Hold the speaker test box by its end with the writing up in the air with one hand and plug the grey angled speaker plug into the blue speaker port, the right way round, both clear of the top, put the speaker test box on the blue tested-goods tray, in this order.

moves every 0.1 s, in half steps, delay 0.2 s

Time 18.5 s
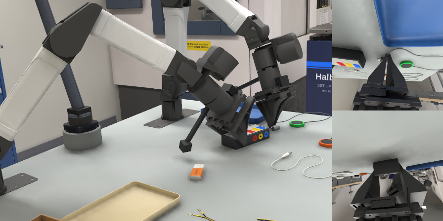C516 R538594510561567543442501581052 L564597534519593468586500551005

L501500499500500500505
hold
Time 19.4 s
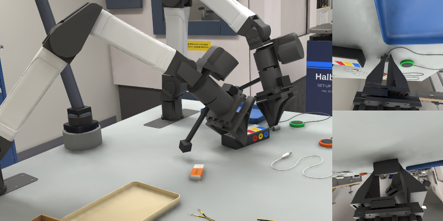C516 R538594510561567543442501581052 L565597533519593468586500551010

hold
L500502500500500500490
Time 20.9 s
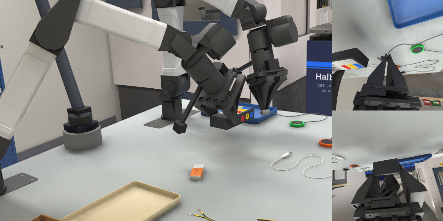C516 R528579507545568558420501561052 L555583528506594466598500519006

R446502489500446497500 L433486471504554501500
R455506492501452496500 L435486473504544501500
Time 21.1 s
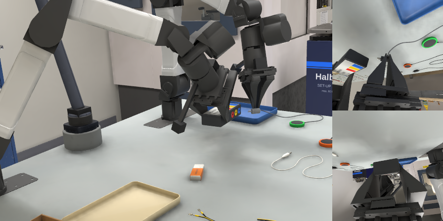C516 R522578505533568565410502544052 L549582525499594467600501499006

R467506493501464496500 L446490478501528501500
R477504497503474497500 L460496484500514500500
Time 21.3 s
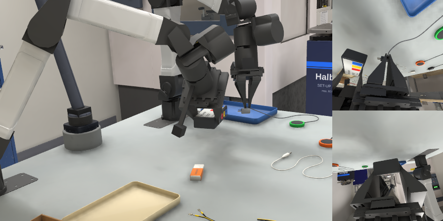C516 R517579503523569569405502530052 L543581523494595469599501484006

R489500500 L477500492
hold
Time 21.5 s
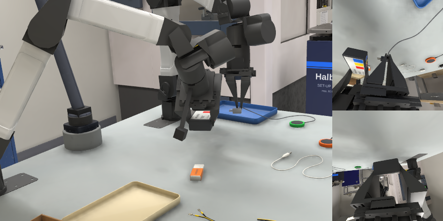C516 R515580503517569571402503521052 L539580521492595469598501478006

hold
hold
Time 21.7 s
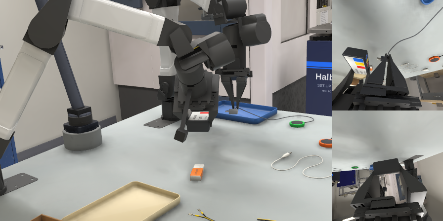C516 R514580503516568571402503519052 L537580521492595469598501478006

L483500497500502500500
L469502495499502501500
L466504495499502501500
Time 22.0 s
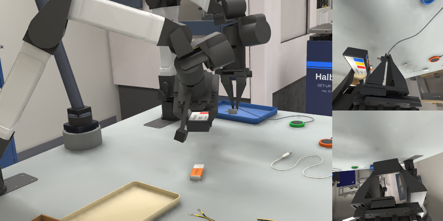C516 R514580503516568571402503519052 L536580520492595469597501477006

L473504496499502501500
L483502497
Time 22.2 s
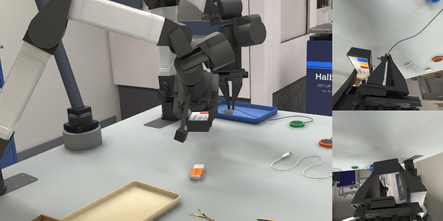C516 R514580503516568571402503519052 L533581520491595469597502477006

hold
hold
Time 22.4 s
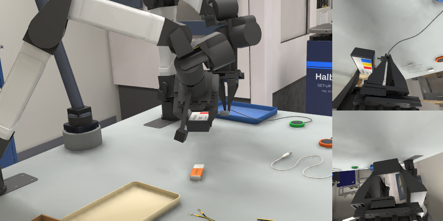C516 R514580503516568571402503519052 L531581520490595469597502476006

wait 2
L496500501
L492500503
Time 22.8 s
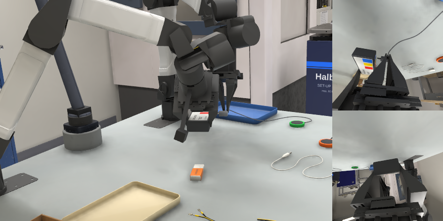C516 R514580503516568571402503519052 L531581520490595469597502476006

L489500503
L489500500
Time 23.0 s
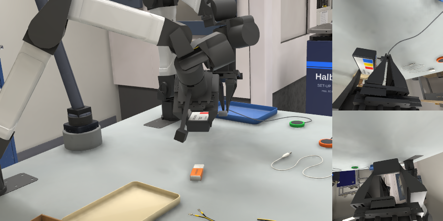C516 R514580503516568571402503519052 L530581520490595469597502476006

L490502499
L489502497
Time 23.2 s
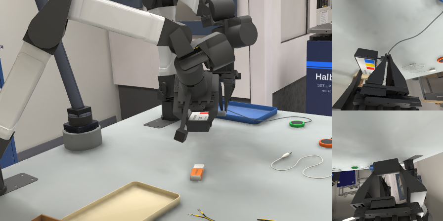C516 R514580503516568571402503519052 L530581520491595469597501476006

R504496504503498497500 L489502500
hold
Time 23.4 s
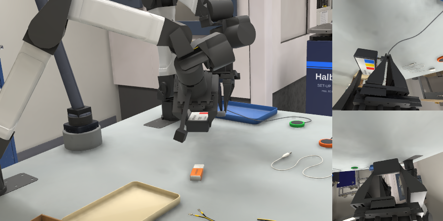C516 R514580503515568571402502519052 L529581520491595469597501476006

L494500503
hold
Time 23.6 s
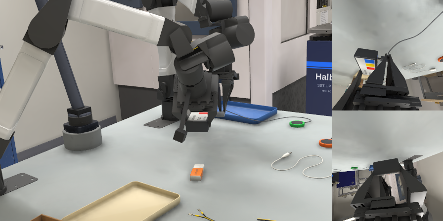C516 R513580503515568571402502519052 L529581520491595469597501476006

hold
L493500502
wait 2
R524494495500500492500 L487502507506502508500
R541490490498504484500 L479504513510504515500
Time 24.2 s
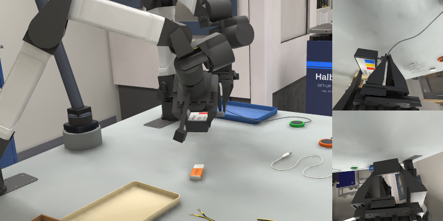C516 R513580503515568571402502519052 L529581520491595469597501476006

R555486484497506477500 L463506520512506522500
R565480479495508473500 L449506526510506527500
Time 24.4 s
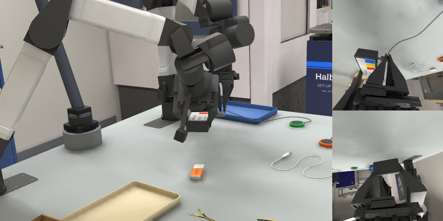C516 R514580502515569571402502519052 L529581520490595470597502475006

R565478482497508472500 L447504529
L447504529510502527500
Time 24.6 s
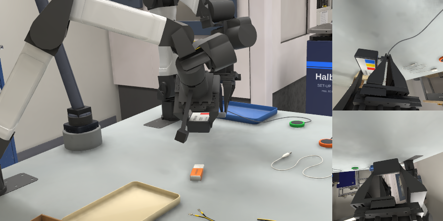C516 R515581501516569570402502520052 L529582519489595470596502473006

L447502532
hold
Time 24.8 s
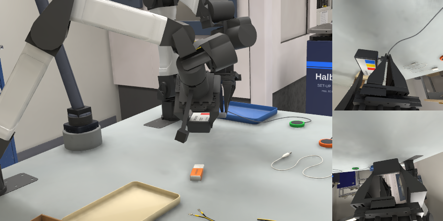C516 R515580501516569570402502520052 L529582519489595469596502472006

hold
R566478486497506469500 L442502536513498530500
L442502536515496528500
R548480494498504476500 L457500530516496521500
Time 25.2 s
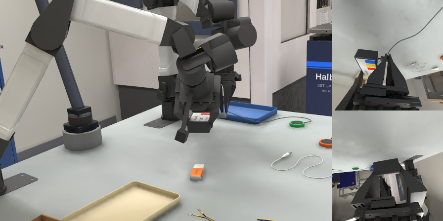C516 R515580501516569570402502520052 L529582519489595469596502472006

R533486501500500483500 L471498522517494514500
R531488502 L473498522521494512500
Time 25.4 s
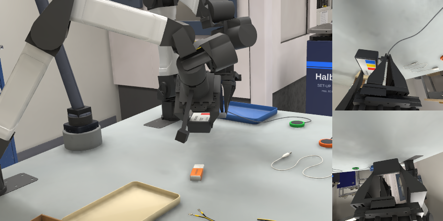C516 R515580501516569570402502520052 L529582519489594469596502472006

R534488500 L472498523523496511500
R545486491497504477500 L462500527520498517500
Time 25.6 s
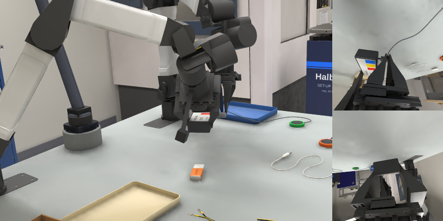C516 R515580501515569571402502519052 L529581519490595472597502474006

R561482484495508473500 L450502532517498522500
R576478476494510466500 L434502539517498531500
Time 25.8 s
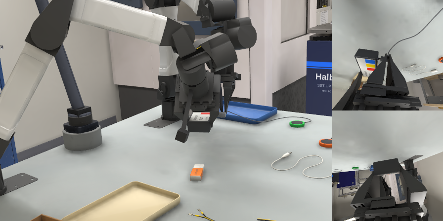C516 R515580501515569571402502519052 L529581519491597476597503475006

R590470471492512459500 L423502548520500537500
R607464465491514452500 L409500556523500545500
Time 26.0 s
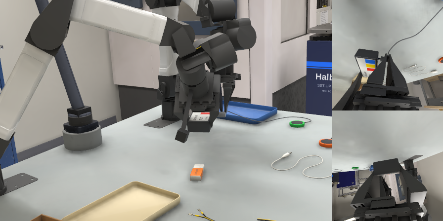C516 R515580501516569571402502520052 L529581519490597477597504475006

R623460460491516446500 L398500562528498549500
R624456462491516446500 L396498564526496551500
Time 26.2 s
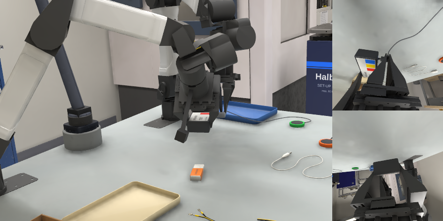C516 R515580500516569570402502520052 L528582519490597477596504474006

hold
L399494569529494551500
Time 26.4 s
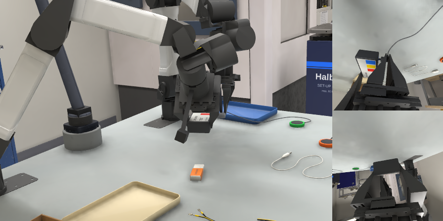C516 R515581499516570570402501521052 L528582519490597477596504473006

hold
hold
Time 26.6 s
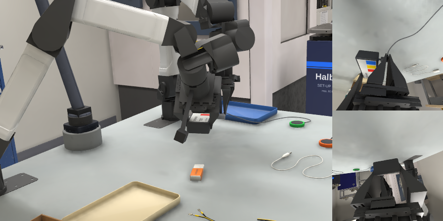C516 R515580499515570570402500521052 L528582518489597476596504473006

R609462480494510446500 L412494562526500542500
R597466486494508452500 L423494556525504535500
R606464483494510449500 L419494558525508535500
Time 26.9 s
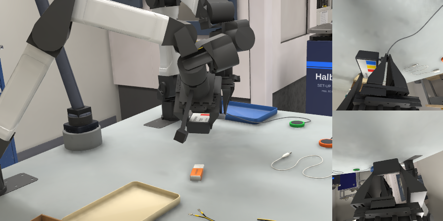C516 R515580499515570570402500521052 L528582518490597476596503472006

R616460476492512445500 L412494562527508538500
R624456473491514441500 L405494566530510541500
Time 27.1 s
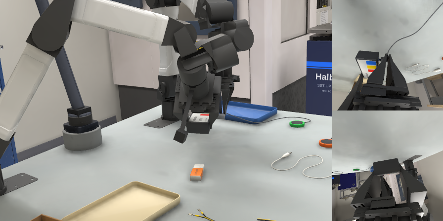C516 R515580499515570570402500521052 L528582518491597477595502470006

R631454469489516439500 L398494571530510543500
R633456470 L398496573532510548500
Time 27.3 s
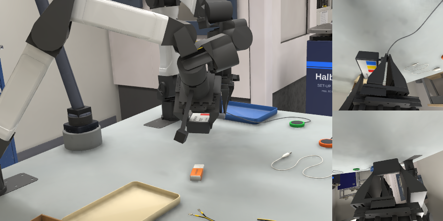C516 R515580498516570570402501521052 L528582518492597477595501469006

R633454473488516438500 L399498575532508550500
L399498575530506552500
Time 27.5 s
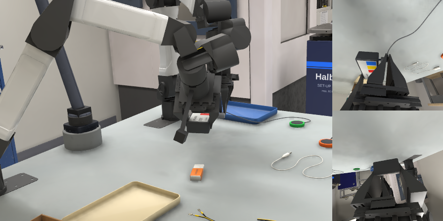C516 R515580498515570570402500521052 L528581518493597478595500469006

L398496576530504552500
L398496576
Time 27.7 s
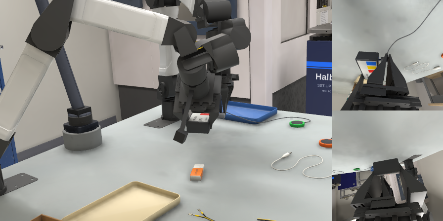C516 R515580498515570570402500521052 L528582517492597478595501469006

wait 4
R619462481489512442500 L410496569525510544500
R607466487491510446500 L420498562520514539500
R614464483 L417498562522518541500
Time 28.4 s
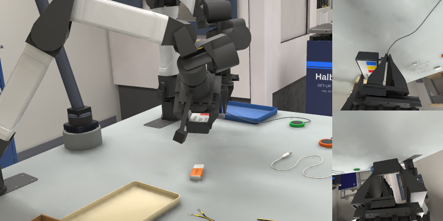C516 R515580498515570570402500521052 L528582518492597477595501469006

R623460474489514442500 L407498563525520544500
R631454469488516438500 L400498568529520542500
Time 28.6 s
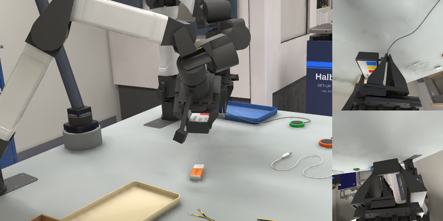C516 R515580499515569570402500521052 L528582518492597477594500466006

R640450466488518435500 L393496572530520543500
L392498574532518550500
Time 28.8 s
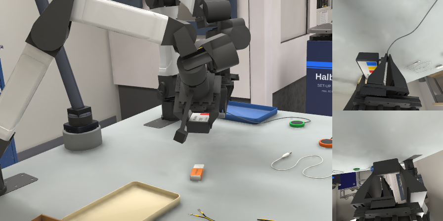C516 R515580499516569570402500521052 L528581518492597477593499464006

R640452468 L393500575533514558500
L394502578532510556500
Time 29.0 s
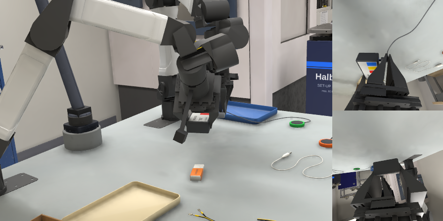C516 R515580498516569570402500522052 L527581517494597478593497462006

L394500581532506553500
R641450473485514432500
